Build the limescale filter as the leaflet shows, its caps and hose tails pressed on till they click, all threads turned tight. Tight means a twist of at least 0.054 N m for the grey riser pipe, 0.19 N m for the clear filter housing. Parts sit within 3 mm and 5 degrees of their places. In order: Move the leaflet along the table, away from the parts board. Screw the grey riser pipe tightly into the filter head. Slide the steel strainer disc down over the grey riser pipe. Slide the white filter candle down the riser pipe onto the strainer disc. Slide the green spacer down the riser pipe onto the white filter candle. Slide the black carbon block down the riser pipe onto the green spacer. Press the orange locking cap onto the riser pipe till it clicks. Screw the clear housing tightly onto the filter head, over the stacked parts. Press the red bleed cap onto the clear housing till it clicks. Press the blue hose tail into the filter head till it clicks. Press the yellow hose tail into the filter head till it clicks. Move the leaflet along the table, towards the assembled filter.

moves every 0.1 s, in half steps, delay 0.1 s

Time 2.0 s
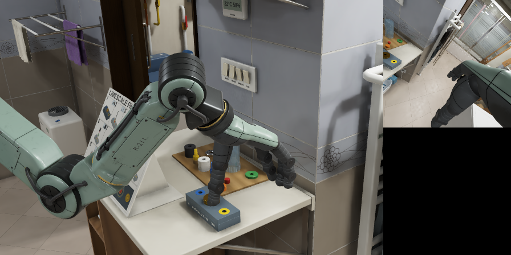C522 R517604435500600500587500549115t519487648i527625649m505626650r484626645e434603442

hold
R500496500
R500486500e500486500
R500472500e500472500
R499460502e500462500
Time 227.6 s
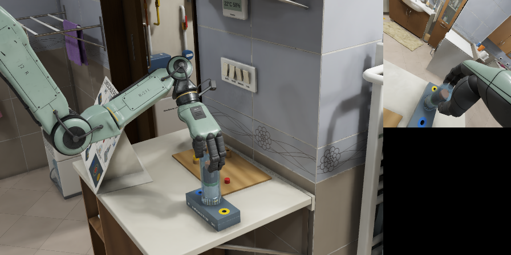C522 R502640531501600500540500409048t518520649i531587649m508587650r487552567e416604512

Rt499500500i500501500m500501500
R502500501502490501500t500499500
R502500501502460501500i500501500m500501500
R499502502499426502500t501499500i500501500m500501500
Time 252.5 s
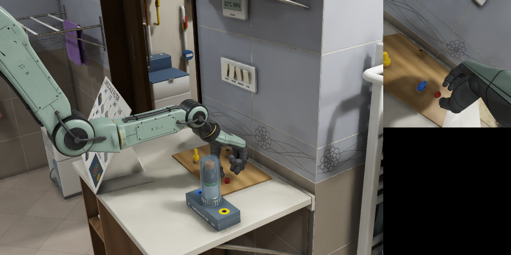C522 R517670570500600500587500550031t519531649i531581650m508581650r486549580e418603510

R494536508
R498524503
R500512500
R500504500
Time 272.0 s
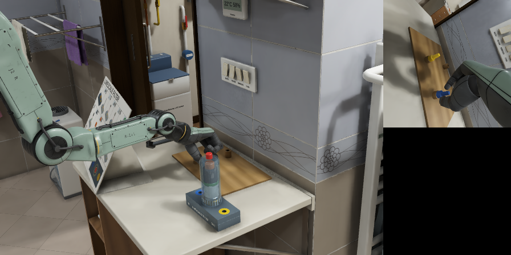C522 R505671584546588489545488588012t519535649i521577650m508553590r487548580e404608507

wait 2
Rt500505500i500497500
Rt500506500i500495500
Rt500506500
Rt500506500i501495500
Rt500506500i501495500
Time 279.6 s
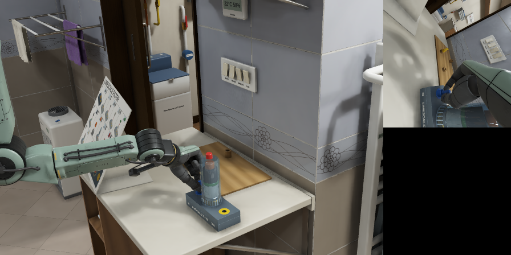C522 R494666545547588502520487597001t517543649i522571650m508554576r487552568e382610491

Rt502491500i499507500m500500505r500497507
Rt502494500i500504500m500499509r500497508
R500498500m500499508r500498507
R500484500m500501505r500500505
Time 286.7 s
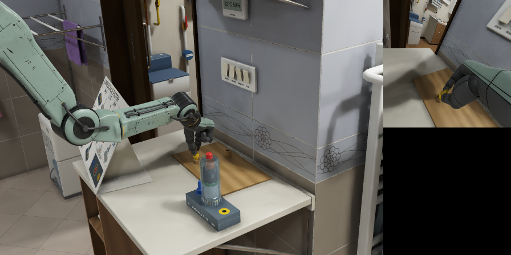C522 R492667609492599514552492585000t518543648i522567650m508554577r487550568e419601519

R517486463
R528496439
R534498424500502500500
R538498417
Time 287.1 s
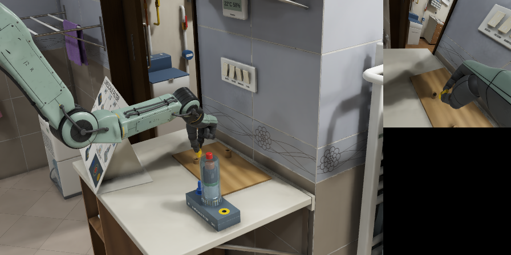C522 R495663604492599514552492585000t519543648i522568650m508554576r486552567e419602515

R541496417
R542492415499502502500
R545490417499506502500
R549488415500506500500
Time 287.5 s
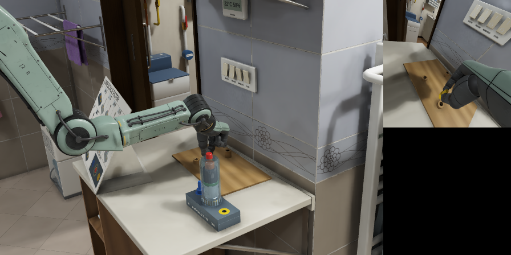C522 R504662583492599515553491584000t519543648i522568650m508554576r486552567e420603509

R550486413498506499500
R549484415497506501500
R548484417497506501500
R543488416500506500500
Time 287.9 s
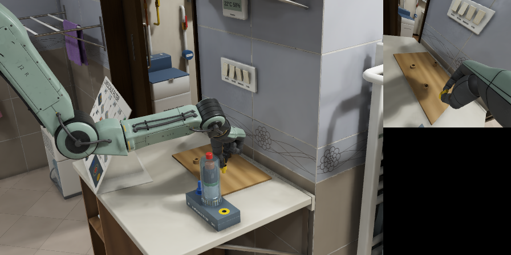C522 R515659564493599515557492582000t519543648i522568650m508554576r486552567e424602504

R537490414500508500500
R527492415498510499500t506515495
R519496417498512499500
R505500420499514502500
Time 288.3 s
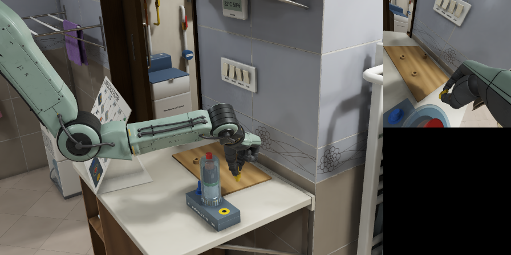C522 R523656546494599516562491578000t519543648i522568650m508554576r486552567e427602498

R491504422499516502500
R479510431498516499500
R468512440498516499500
R460514452499516502500
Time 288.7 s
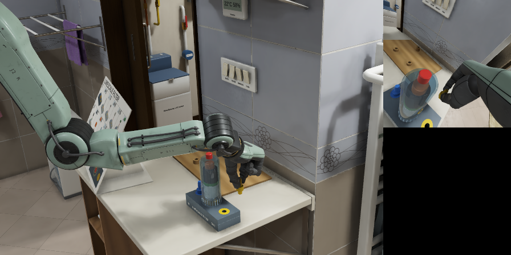C522 R522657529496599516570491571000t520543648i522568650m508554576r486552567e421604493

R459514464499514502500
R469512477500510500500
R487506491
hold
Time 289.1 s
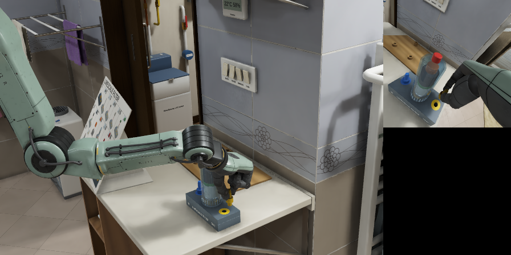C522 R514660520497599516577492563000t520543648i522568650m508554576r486552567e410607491

R502500501
hold
hold
hold
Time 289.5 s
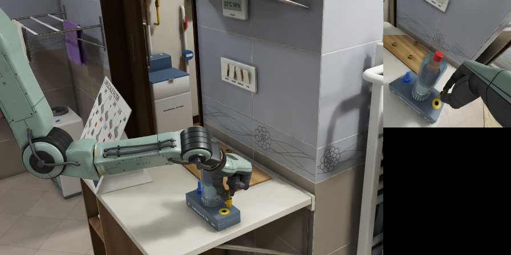C522 R514660520497599516577492563000t520543648i522568650m508554576r486552567e409608491

hold
R488502492
R478504486
R481502490i501488496
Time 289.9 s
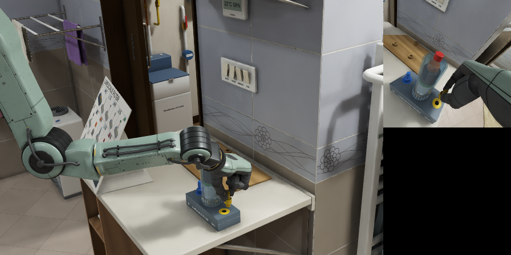C522 R513660519497599516577492563000t520543648i522568650m508554576r486552567e408608491

R492500497
R500506500
R502512501
R502512501
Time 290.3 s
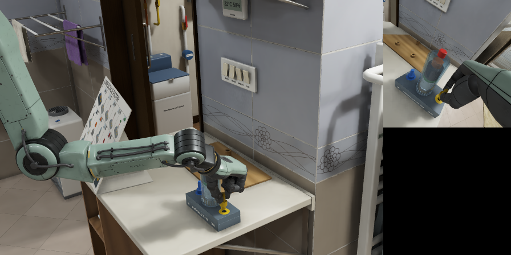C522 R510661518497599516577492563000t522544648i522569650m508554576r486552567e406608491

R500510500t501514495i502486495
hold
hold
Rt498513496
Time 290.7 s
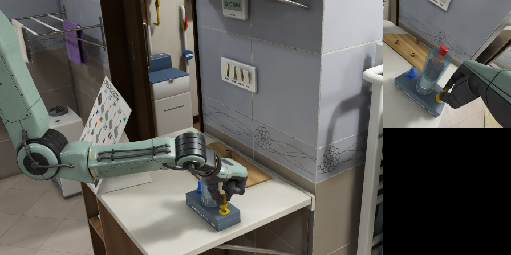C522 R511663518497599517577492563000t524544648i522569650m508554576r486552567e406608491

hold
hold
R498494499
R502486501
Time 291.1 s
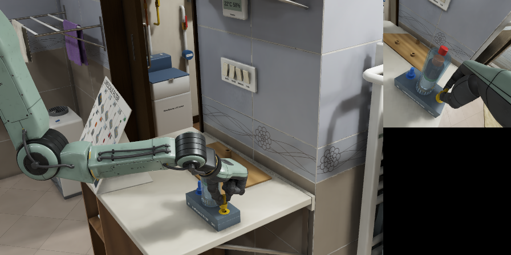C522 R511663518497599517577491563000t524544648i522569650m508554576r486552567e406608491

R512486508
R521492512
R516496508t497513496i502485495
hold
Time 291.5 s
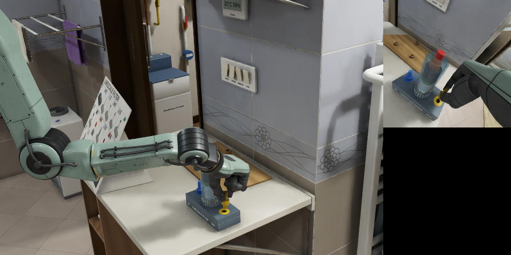C522 R512660519497599516577492563000t523544648i522569650m508554576r486552567e408608491

hold
hold
R500500500
hold
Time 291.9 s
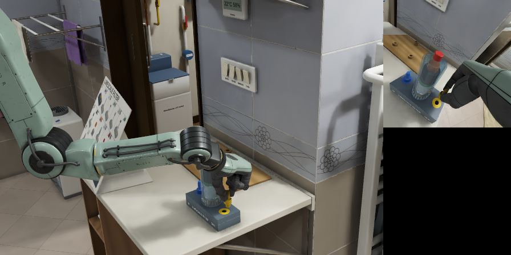C522 R514660520497599516577492563000t521543649i522568650m508554576r486552567e409608491

hold
hold
Rt504514495
hold
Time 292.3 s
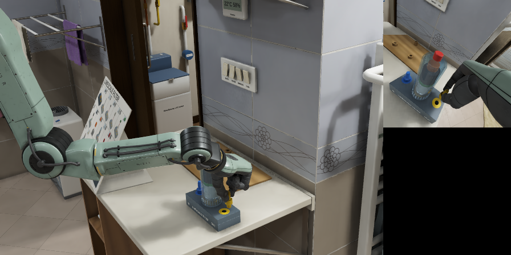C522 R514660520497599516577492563000t517544648i522568650m508554576r486552567e409608491

R498500499
R487502494
R479504488
R484502492
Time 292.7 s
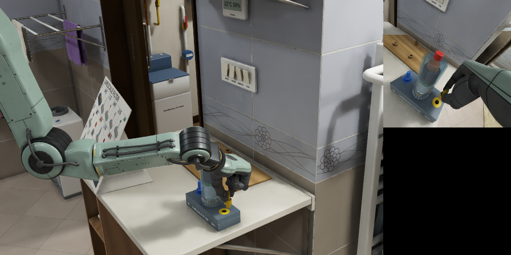C522 R513660519497599516577492563000t518544648i522568650m508554576r486552567e408608491

R494500498
R500506500
R500512500
R500512500
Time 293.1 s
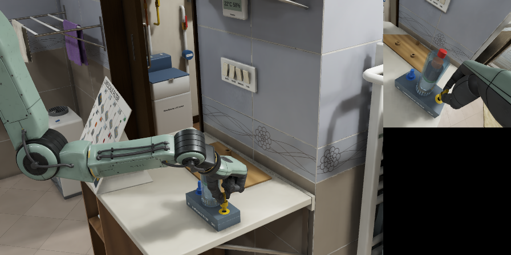C522 R511661518497599516577492563000t518543648i522568650m508554576r486552567e406608491

R500510500
R500506500t505514496
hold
hold
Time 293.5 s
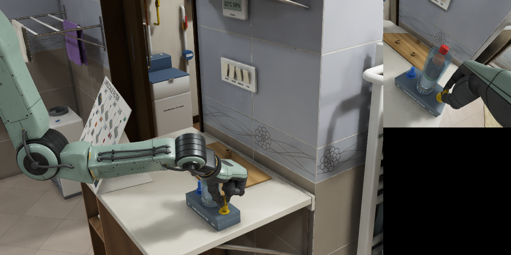C522 R511663518497599516577492563000t518543648i522568650m508554576r486552567e406608491

R500508500
R500516500
R500518500
R500516500
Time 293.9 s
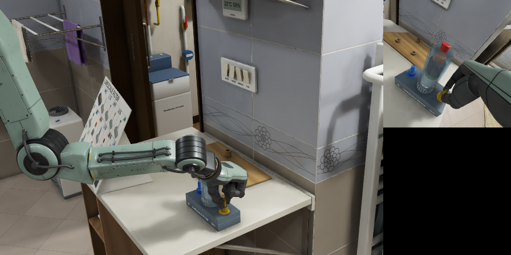C522 R511665518497599516577492563000t519543648i522568650m508554576r486552567e406608491

R500520500
R500526500
R499532502
R499534502t501514496
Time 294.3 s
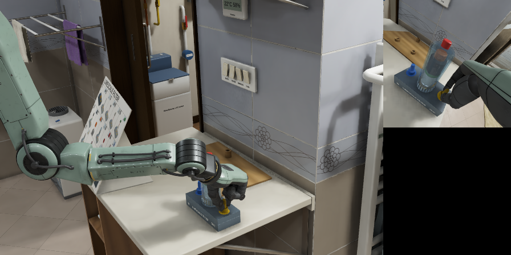C522 R511667518498599517577491563000t520543648i522567650m508554576r486552567e407608491

R499534502
hold
hold
R499524502
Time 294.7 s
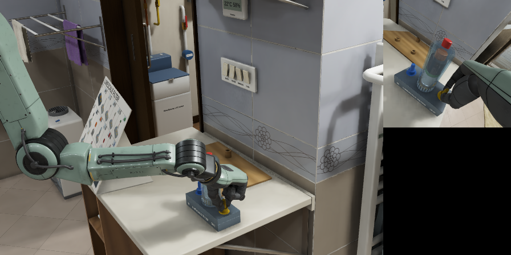C522 R511667518498599517577491563000t520543648i522568650m508554576r486552567e407608491

R499514502
R499504502
R499496502
R500496500
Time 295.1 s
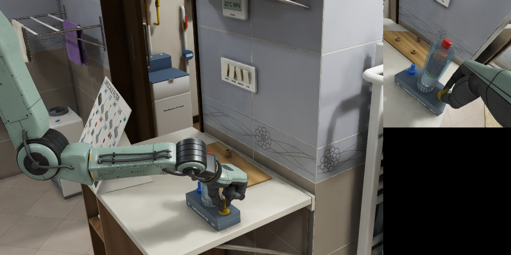C522 R511666518497599516577492563000t520543648i522568650m508554576r486552567e406608491

hold
hold
Rt501507498i501493498
Rt500499500i500499500
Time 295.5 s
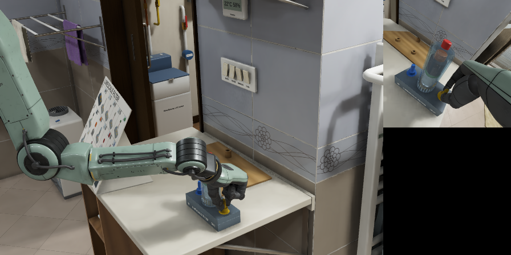C522 R511666518497599516577492563000t520543649i522568650m508554576r486552567e406608491

Ri500501500
Rt500499500
Ri500501500
Rt500499500
Rt500495499i499505499m500500501r500500501
Rt500492499i499508499m500501504r500498505
Rt500494500m500499508r500499506
Rt500498500m500499505r500499506
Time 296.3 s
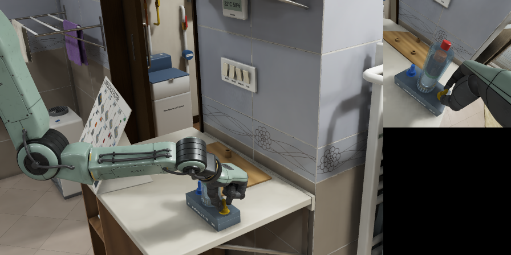C522 R511666518497599516577492563008t519537648i521574650m508554578r486551569e406608491

R499492502m500499507r501499506
R499476502m500498505r501498505
R500464500r500498504
R500464500m500500503
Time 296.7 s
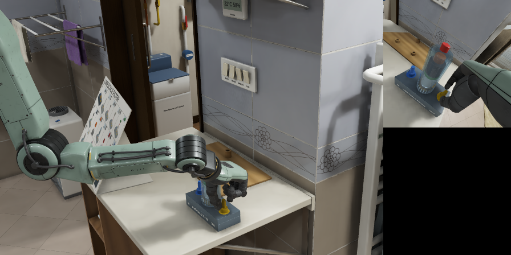C522 R511664518497599516577492563012t519535648i521578650m508553585r486550576e406608491

R500474500
R500488500r500500501
hold
hold
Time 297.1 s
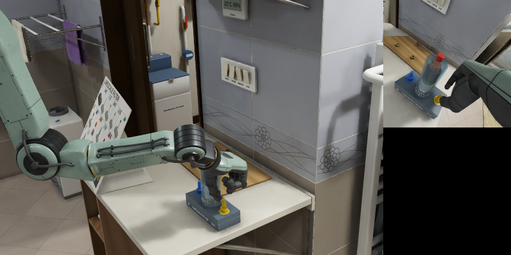C522 R511658518498599516577492563011t519535648i521578650m508552589r486548579e406608491

Rt500498501i500502501m500500501
Rt500489503i500514503m499501514
Rt500472503i502529503m498516539
Rt500461500i506536500m498549555
Rt500464497i506530497m500563544
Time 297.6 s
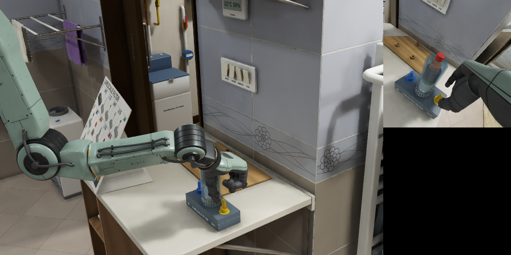C522 R511658518497599516577492563032t519523651i521594653m507554607r486548580e406608491

Rt500478496i508518496m502555519
Rm502531503
hold
hold
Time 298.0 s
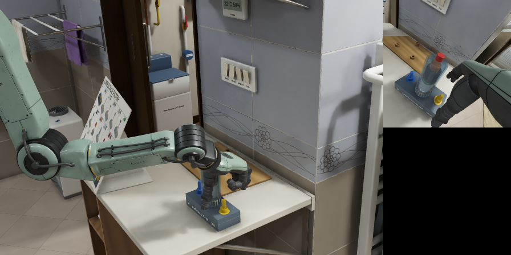C522 R511658518497599516577492563115t519488648i530621651m508621650r486548580e406608491

R500470500497504501500t500505501i500499499m500495499
R502438501497506501500t500509501i500496499m500491499
R502416501496506499500t500511501i500493499m500489500
R501406503496508499500t500511500i501494498m500489500
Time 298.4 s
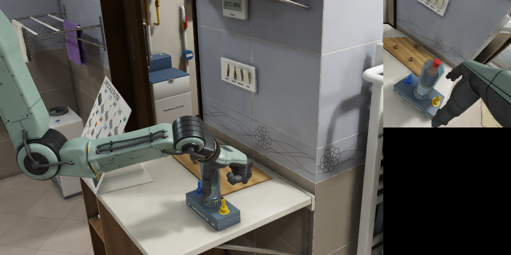C522 R511651518498599515579492561108t519492649i530618651m508620650r486548580e406608491

R499402509497508501500t500510500i501493499m500489500
R492404519496508502500t500510500i500492500m500489500
R477418538494510501500t500511500i500490500m500489500
R463432557494512501500t500511500i500489500m500489500
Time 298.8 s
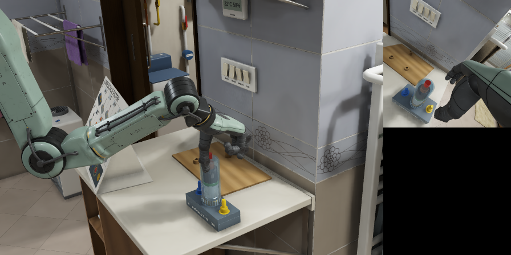C522 R510630520499599512582494556083t519505649i531608650m508606650r486548580e409608492

R451452573494510501500t500510500i500489500m500489500
R445468583496508499500t500510500i500489500m501489500
R443476587497508501500t500509500i500490500m501489500
R444478585496510502500t500509500i500490500m500495500
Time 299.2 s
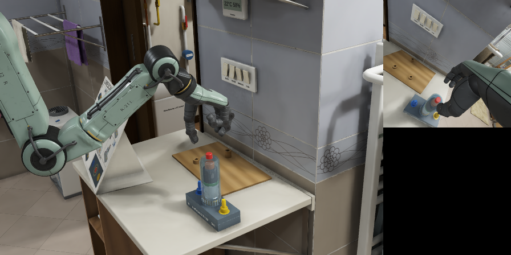C522 R500619535500600508587496549056t519518649i531594650m508592650r486548580e405608496

R444480585494510501500t500507500i500495500m500495500
R444480585497508501500t500503500i500496500
R443480587497506501500t500499500i500499500m500499500
R443480587497506501500t500503499i500497499m500498499r500500499
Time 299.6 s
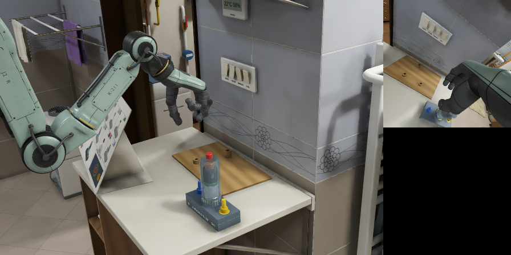C522 R489615551500600504590498543039t519527649i531585650m508585650r486548580e402609501

R441482586497508501500t500501500i500499500m500499500r501500500
R442484584497506501500t500503500i500499500
R442484584497504501500t501508499i500497500m500496500r500501497
R442484584499504502500t500501500i500501500m500501500r499500500
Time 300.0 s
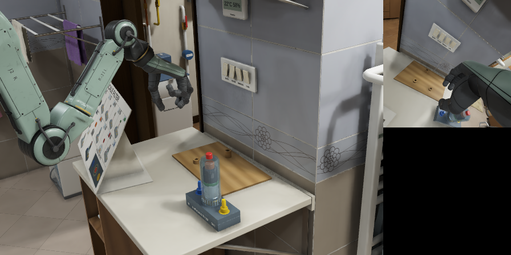C522 R475610572501600502593499538036t519528649i531583650m508583650r487548580e402608508

R441484586499504502500t500498500i500501500
R439486585r500500502
R438486583
R439488582
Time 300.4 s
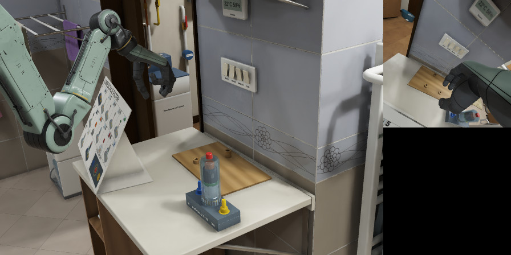C522 R464607588501600500594499535035t520530648i531583650m508584650r486548579e402605519

R439490582
R440492580
R441498578
R442504574
